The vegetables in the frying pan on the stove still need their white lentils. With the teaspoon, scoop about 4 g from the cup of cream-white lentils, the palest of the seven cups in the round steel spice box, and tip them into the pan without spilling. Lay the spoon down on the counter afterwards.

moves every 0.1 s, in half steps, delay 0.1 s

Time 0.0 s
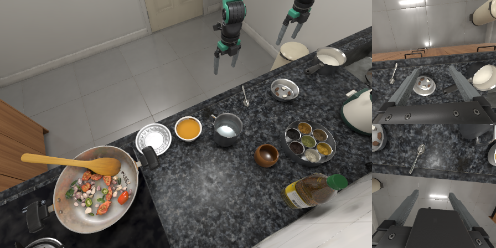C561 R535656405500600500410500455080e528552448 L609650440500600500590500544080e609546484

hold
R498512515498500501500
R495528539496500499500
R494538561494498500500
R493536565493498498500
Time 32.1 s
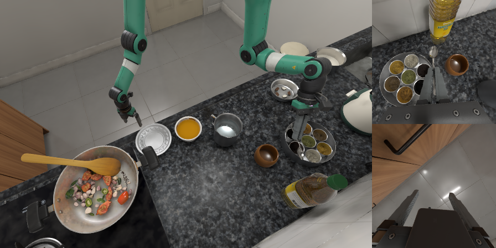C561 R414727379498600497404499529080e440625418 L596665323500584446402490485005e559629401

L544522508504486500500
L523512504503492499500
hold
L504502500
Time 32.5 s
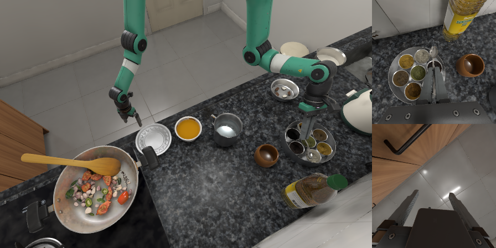C561 R414727379498600497404499529080e440625418 L604669324505586449403491476005e562628399

hold
hold
L502498501513486518500
L505496503524474536500
L511494501534466546500
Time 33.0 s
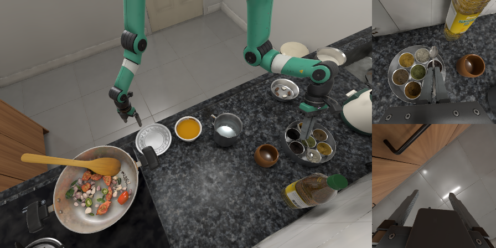C561 R413727379498600497404499529080e440625418 L604669324502588452405487472005e563628398

L512494502537468545500
L513496501537470541500
L514498499536472538500
L516500495538472535500
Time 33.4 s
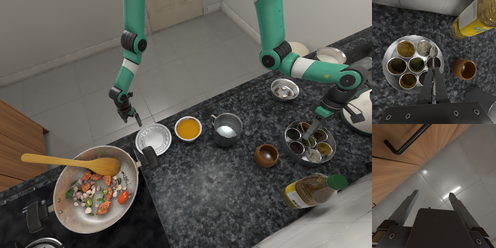C561 R413727379498600496404499529080e440625418 L606669324485594471419471450005e574622387

L515500494539470533500
L505498491532462525500
L493496487524452515500
L484498484518444508500
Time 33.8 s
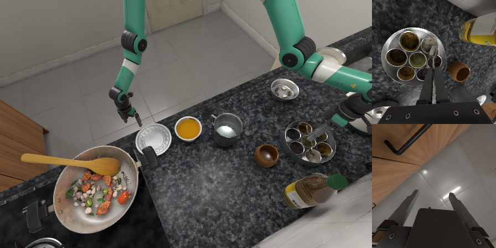C561 R414727378498600496404499529080e440625418 L609669323471595487437471429005e586612375

L484498480518440508500
L488498475520438509500
L494496474521438512500
L498496471525438514500
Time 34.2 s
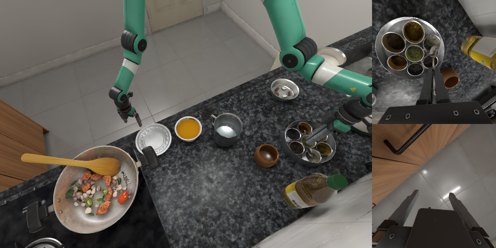C561 R414727379498600497404499529080e440625418 L606668320471595487468478408005e585610373

L501498469526440515500
L505502471527446513500
L507510474522452510500
L508514482517458507500
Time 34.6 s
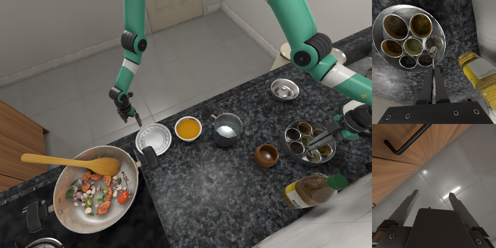C561 R414727378498600496404499529080e440625418 L606668315467594492503492400005e589602366

L509518484511462506500
L506522489504472505500
L506526497499484502500
L510522508495502497500
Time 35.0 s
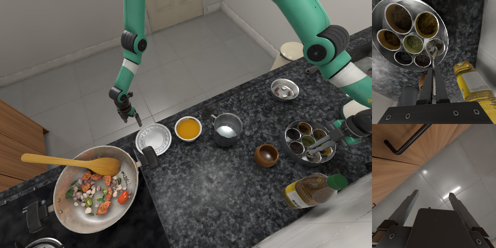C561 R414727379498600497404499529080e440625418 L607672312465593490524499403005e593593361

L516512513494514494500
L520506518493522492500
L522502519490524492500
L516504520486534492500
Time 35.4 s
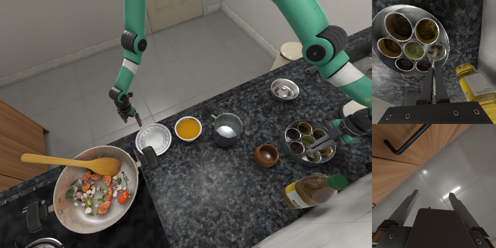C561 R414727379498600497404499529080e440625418 L610674314467594489517494402005e593595363

L508506518482544492500
L505506516482552492500
L507504516481554494500
L510504515484554496500
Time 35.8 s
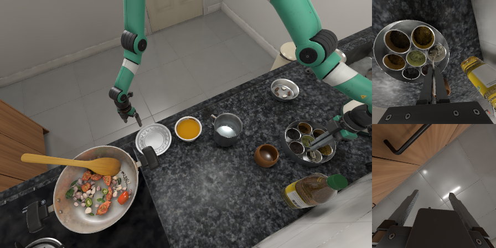C561 R413727379498600497404499529080e440625418 L612675317469594488490484402005e592600367

L514504512484554496500
L512506511483554493500
L511508513478556490500
L510510515476558489500
